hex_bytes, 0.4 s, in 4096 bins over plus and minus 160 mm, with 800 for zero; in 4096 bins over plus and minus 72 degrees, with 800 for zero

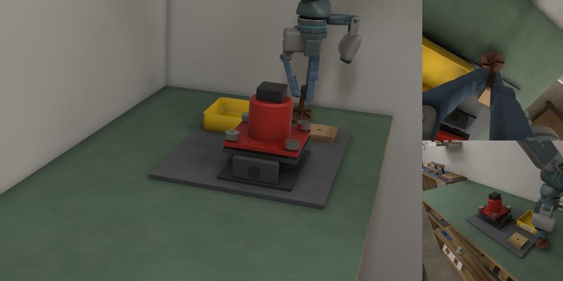R 229 414 1378, 1 100 0, 100 -1 -5, 10. Camera 488, 1 36 93, 100 -4 0

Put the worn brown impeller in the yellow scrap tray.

7FF8057BB800800800FFF
